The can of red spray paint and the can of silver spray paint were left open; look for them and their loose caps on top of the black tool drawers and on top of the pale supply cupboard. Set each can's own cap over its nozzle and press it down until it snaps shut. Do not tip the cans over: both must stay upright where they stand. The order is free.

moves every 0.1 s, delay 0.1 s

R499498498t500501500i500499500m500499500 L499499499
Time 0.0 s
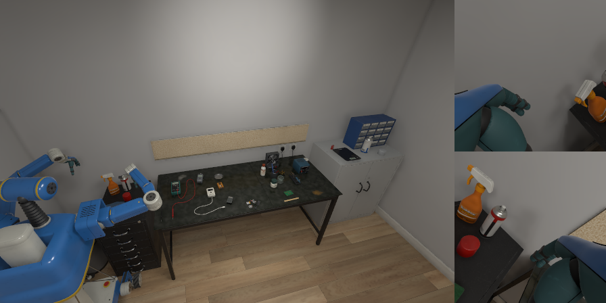C532 R320764559500600500475500597096t515488623i521606624m504606625e383730475 L212731558500600500525500403096t515512623i521394624m504394625e157714486

R493504502500501500500t500512501i500488501m500488500
R482514507500502500500t500509501i500492501
R472524512500503500500t500507501i500494500m500495500
R464529515500503500500t500501500m500501500 L499499499
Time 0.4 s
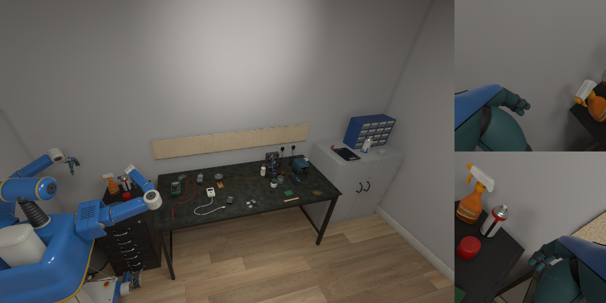C532 R314769561500600499477501597084t515498624i521596625m504596625e380734481 L212731558500600500525500403096t515512623i521394624m504394625e157714486

R461531517501503500500t500511501i500493501m500497500
R461532517501503500500t500501500i500499500m500499500
R462532516501504500500t500513501i500491501m500495500
R462531516501504500500t500497500i500501500m500498500
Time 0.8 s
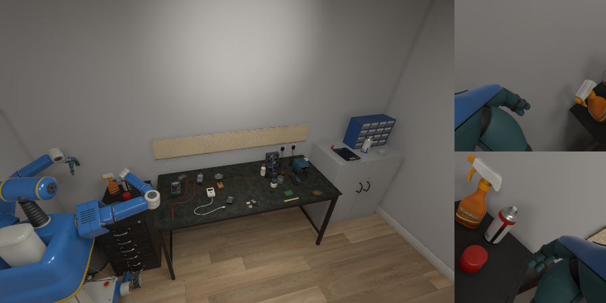C532 R301781568500600500481500598076t515503625i521592626m504595625e373746492 L212731559500600500525500403096t515512623i521394624m504394625e157714486

R462532516501504500500m500499500
R463532516500504500500t500494499i500504499
R464532515500503500500
R465532515501502500500
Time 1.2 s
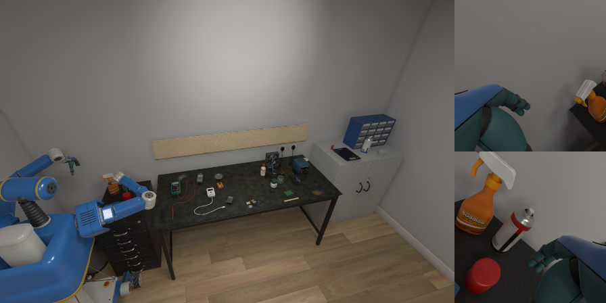C532 R284796576500600499487501599077t515501625i521593625m504593625e357761506 L212731558500600500525500403096t515512623i521394624m504394625e157714486

R470529513501502500500
R475526510
R484517506
hold
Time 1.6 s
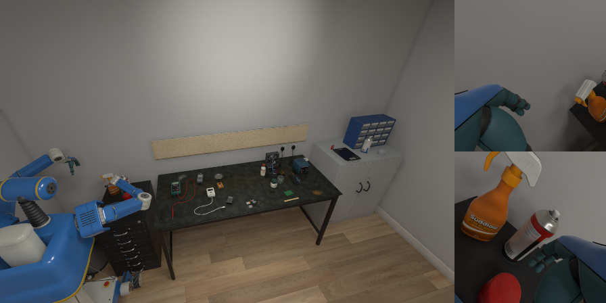C532 R275806580500600499489501599078t515501624i521593625m504593625e349767509 L212731558500600500525500403096t515512623i521394624m504394625e157714486

hold
R500498499
hold
R500501499t500496500i500504500m500504500
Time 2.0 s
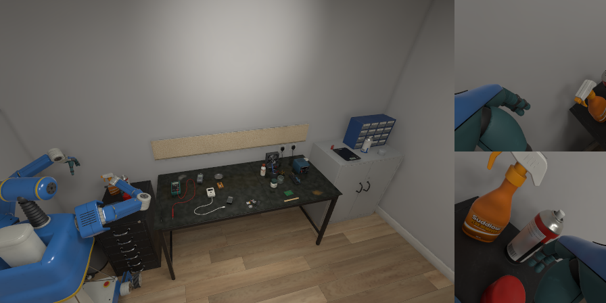C532 R274807581500600500488500599078t515501624i521593625m504593625e347768510 L212731558500600500525500403096t515512623i521394624m504394625e157714486

R500511500
R500522500
R500529500
R500530499
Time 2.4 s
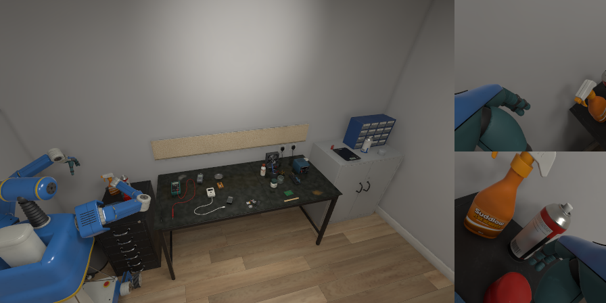C532 R274813581500600500488500599085t515497624i521597625m504597625e346770509 L212731558500600500525500403096t515512623i521394624m504394625e157714486

R501527499
R500520499
R500510499
hold
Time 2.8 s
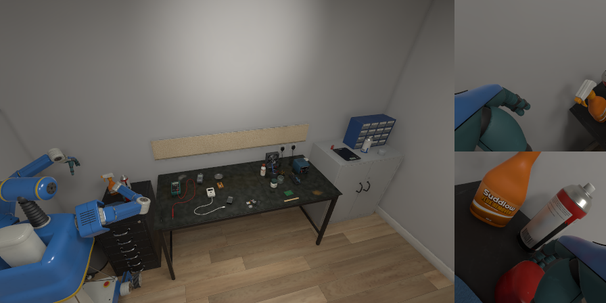C532 R274824581500600500488500599085t515497624i521597625m504597625e345775507 L212731558500600500525500403096t515512623i521394624m504394625e157714486

hold
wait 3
R499497499
R499496499
hold
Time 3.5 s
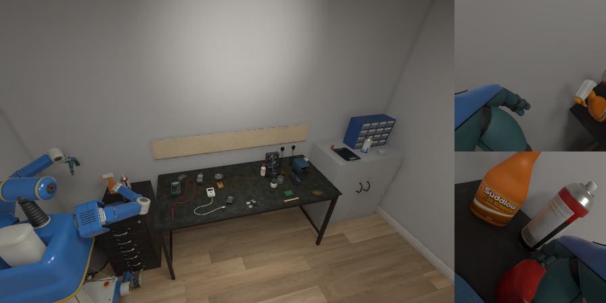C532 R274824581500600500488500599085t515497624i521597625m504597625e345775507 L212731558500600500525500403096t515512623i521394624m504394625e157714486

hold
R500498499
hold
Rt500505500i500495500m500495500
hold
Rt500504500i500495500m500495500
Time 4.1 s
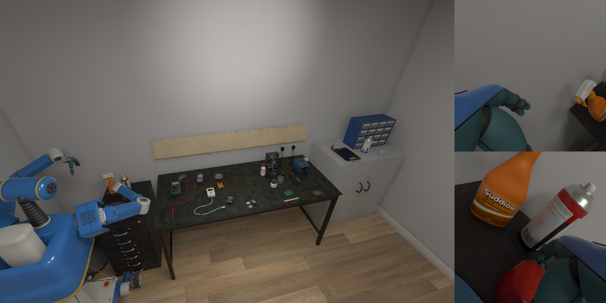C532 R274824581500600500488500599078t515500625i521593625m504593625e345775507 L212731558500600500525500403096t515512623i521394624m504394625e157714486

Rt500504500i500494500m500495500
Rt500504500i500494500m500495500
Rt500504500i500494500m500495500
Rt500504500i500494500m500495500
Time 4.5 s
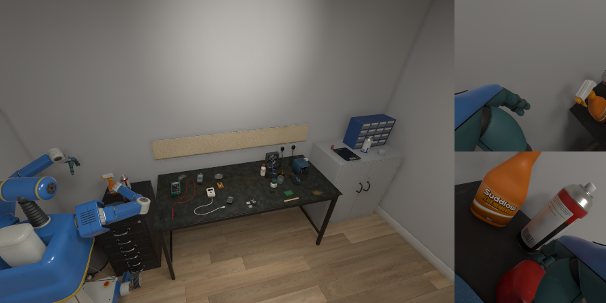C532 R274824581500600500488500599067t515505625i521586625m504588625e345775507 L212731558500600500525500403096t515512623i521394624m504394625e157714486

Rt500504500i500495500m500495500
Rt500504500i500495500m500495500
Rt500499500i500500501m500495500
Rt500500499m500499500
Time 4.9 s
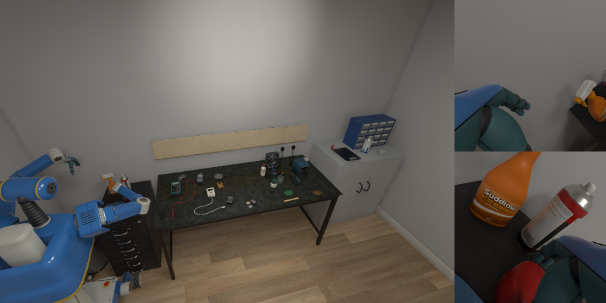C532 R274824581500600500488500599062t515506624i521583625m504583625e345775507 L212731558500600500525500403096t515512623i521394624m504394625e157714486

Rt500505500i500497500
Rt500511500i500494499m500499499
Rt500509500
R500494499t500509500i500494499m500496499
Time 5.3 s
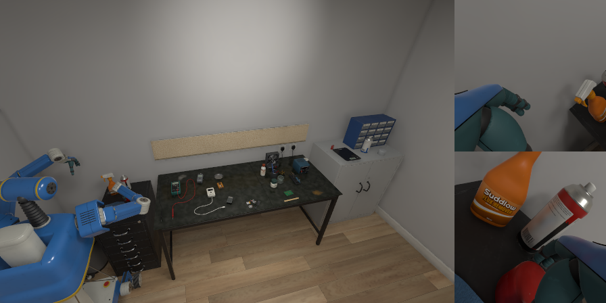C532 R274824581500600500488500599061t515507624i521583626m504583625e345775507 L212731558500600500525500403096t515512623i521394624m504394625e157714486

R500479499
R499461500e502483509
R498448501m500497500e502477512
R498443502e500475513
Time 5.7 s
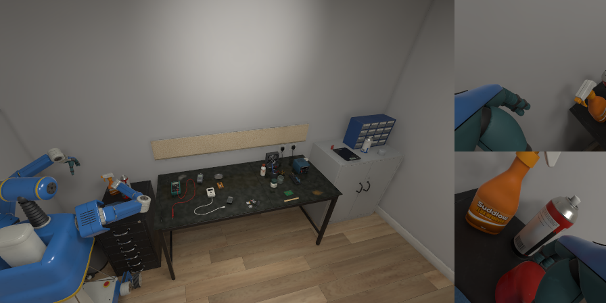C532 R274811581500600500488500599060t515507624i521582625m504582625e346769509 L212731558500600500525500403096t515512623i521394624m504394625e157714486

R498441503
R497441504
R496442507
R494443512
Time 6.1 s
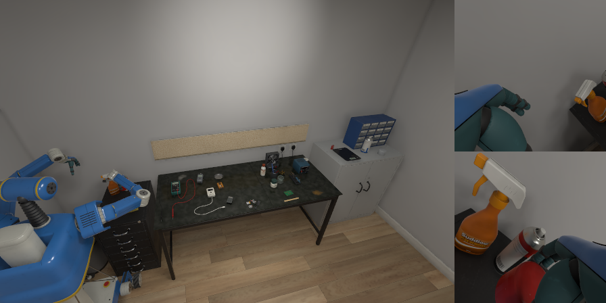C532 R273788584500600500488500599060t515507624i521582625m504582625e345760515 L212731558500600500525500403096t515512623i521394624m504394625e157714486

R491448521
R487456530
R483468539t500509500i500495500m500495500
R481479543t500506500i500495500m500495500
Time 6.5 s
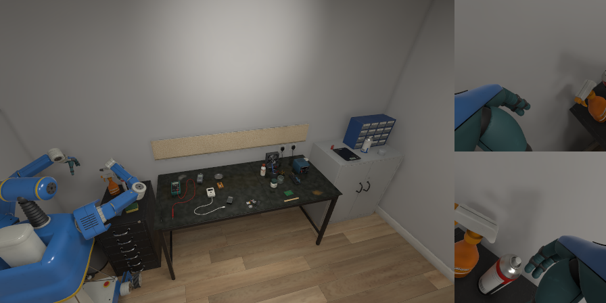C532 R269771595500600500488500599048t515515624i521576625m504579625e334750522 L212731558500600500525500403096t515512623i521394624m504394625e157714486

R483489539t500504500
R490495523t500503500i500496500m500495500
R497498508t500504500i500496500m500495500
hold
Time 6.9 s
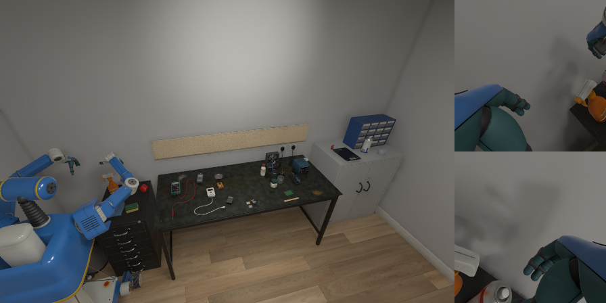C532 R264768606500600499488501599038t515519624i521572625m504574625e324746526 L211731559500600500525500403096t515512623i521394624m504394625e157714486

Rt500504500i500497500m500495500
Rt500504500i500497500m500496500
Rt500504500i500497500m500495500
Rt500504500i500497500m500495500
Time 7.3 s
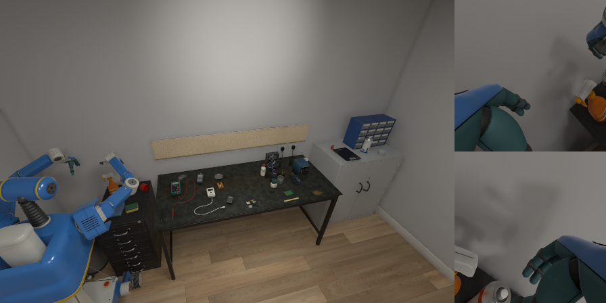C532 R264768606500600500488500599029t515524624i521568625m504568625e324746526 L212731558500600500525500403096t515512623i521394624m504394625e157714486

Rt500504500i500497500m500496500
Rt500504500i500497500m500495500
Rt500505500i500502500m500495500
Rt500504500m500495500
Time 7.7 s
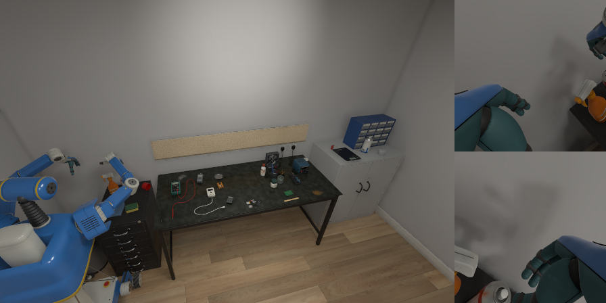C532 R264768606500600500488500599020t516529624i521564625m504562625e324746526 L212731558500600500525500403096t515512623i521394624m504394625e157714486

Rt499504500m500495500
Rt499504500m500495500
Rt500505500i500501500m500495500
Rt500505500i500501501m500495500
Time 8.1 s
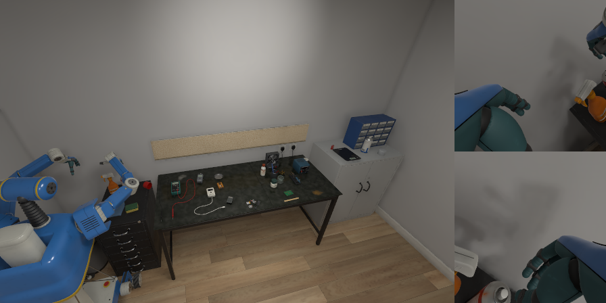C532 R264768606500600500488500599013t515534624i521567625m504556625e324746526 L212731558500600500525500403096t515512623i521394624m504394625e157714486

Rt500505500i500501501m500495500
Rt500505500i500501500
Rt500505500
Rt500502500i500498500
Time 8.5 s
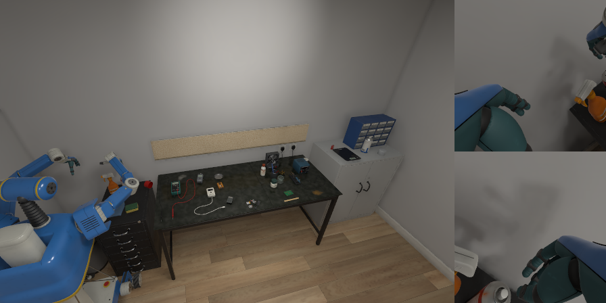C532 R264768606500600500488500599004t515540625i521569625m504550625e324746526 L212731558500600500525500403096t515512623i521394624m504394625e157714486

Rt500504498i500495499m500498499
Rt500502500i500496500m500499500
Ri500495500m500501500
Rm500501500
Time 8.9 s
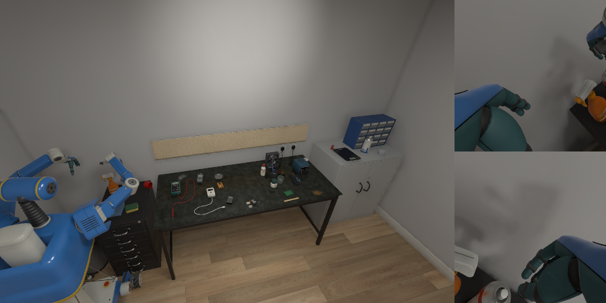C532 R264768606500600500488500599000t515542624i521565625m504550625e324746526 L212731558500600500525500403096t515512623i521394624m504394625e157714486

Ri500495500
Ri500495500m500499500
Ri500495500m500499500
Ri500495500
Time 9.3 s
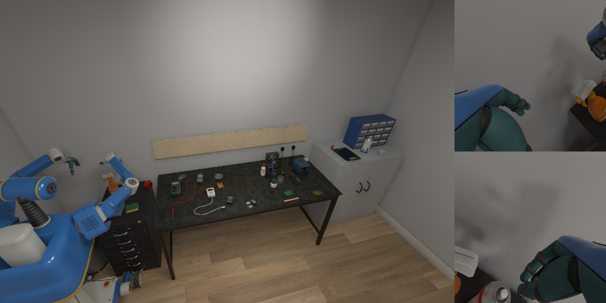C532 R264768606500600500488500599000t515543625i521559625m504551626e324746526 L212731558500600500525500403096t515512623i521394624m504394625e157714486

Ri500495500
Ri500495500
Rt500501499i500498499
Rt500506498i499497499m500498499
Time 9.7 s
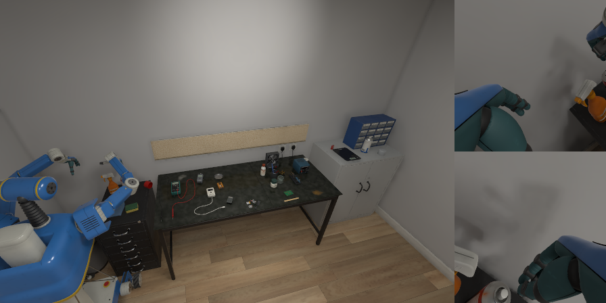C532 R264768606500600500488500599000t515542625i521554625m504551626e324746526 L212731558500600500525500403096t515512623i521394624m504394625e157714486

Rt500505498
R507497501500502500500t500501500i500501500m500502500
R524497506500507500500t500483503i501516502m500518503
R541497511500512499500t500462502i500529502m499537502
R551499514500514499500t500459500i500539499m500538500
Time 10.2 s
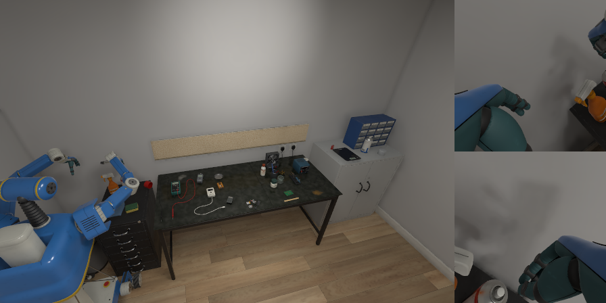C532 R268768607500600500492500600002t515540625i521558626m504555626e326746526 L211731558500600500525500403096t515512623i521394624m504394625e157714486

R554503515500515499500t500469497
R553512514500516499500m501514497
R549522513500516499500
R541533511500516499500
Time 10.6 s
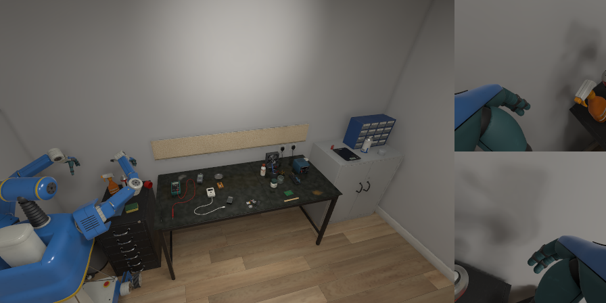C532 R292771614501600499516500599082t515498625i521596625m504595626e334747523 L212731558500600500525500403096t515512623i521394624m504394625e157714486

R533542509500516498500m500501500
R525548507500516498500e497515498
R519547505500513499500
R515540503501508499500
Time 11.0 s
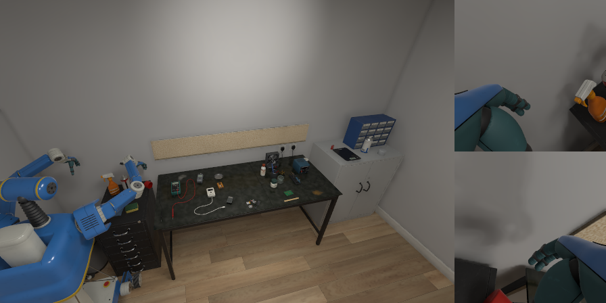C532 R304786617503600498535501594085t515497624i521597625m504597625e334752522 L212731558500600500525500403096t515512623i521394624m504394625e157714486

R510528501
R504514500
hold
R499498498500500500500
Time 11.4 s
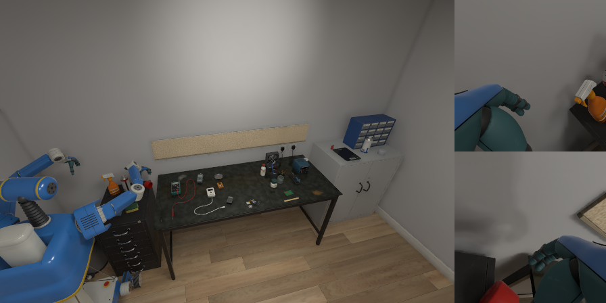C532 R308799619503600499541500591085t515497624i521597625m504597625e334756521 L212731558500600500525500403096t515512623i521394624m504394625e157714486

hold
hold
hold
R501514499
